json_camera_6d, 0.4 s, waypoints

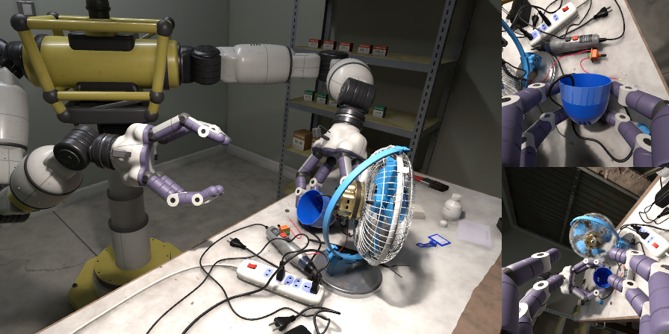R -81 -5 778, 98 12 -13, -12 99 0, 93, tips 29 -59 235, 29 59 235, -29 59 235, -29 -59 235. L 195 112 938, -32 94 -12, -54 -7 84, 87, tips 30 55 234, 29 -57 235, -29 -44 234, -29 43 234. Camera 1273, 5 -91 -41
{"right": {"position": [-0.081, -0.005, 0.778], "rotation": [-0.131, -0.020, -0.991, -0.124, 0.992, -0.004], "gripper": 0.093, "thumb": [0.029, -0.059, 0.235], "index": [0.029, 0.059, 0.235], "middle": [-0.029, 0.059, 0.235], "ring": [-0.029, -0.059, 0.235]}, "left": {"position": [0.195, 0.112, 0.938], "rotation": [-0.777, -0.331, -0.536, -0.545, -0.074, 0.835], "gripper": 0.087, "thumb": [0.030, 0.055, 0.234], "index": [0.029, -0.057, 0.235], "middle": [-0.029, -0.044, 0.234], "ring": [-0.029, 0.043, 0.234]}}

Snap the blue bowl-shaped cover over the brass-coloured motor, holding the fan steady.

{"right": {"position": [-0.081, -0.005, 0.779], "rotation": [-0.132, -0.020, -0.991, -0.124, 0.992, -0.004], "gripper": 0.092, "thumb": [0.029, -0.060, 0.235], "index": [0.029, 0.059, 0.235], "middle": [-0.029, 0.059, 0.235], "ring": [-0.029, -0.059, 0.235]}, "left": {"position": [0.187, 0.075, 0.921], "rotation": [-0.813, -0.218, -0.540, -0.539, -0.069, 0.840], "gripper": 0.072, "thumb": [0.029, 0.025, 0.226], "index": [0.029, -0.012, 0.223], "middle": [-0.029, -0.004, 0.220], "ring": [-0.029, 0.003, 0.220]}}
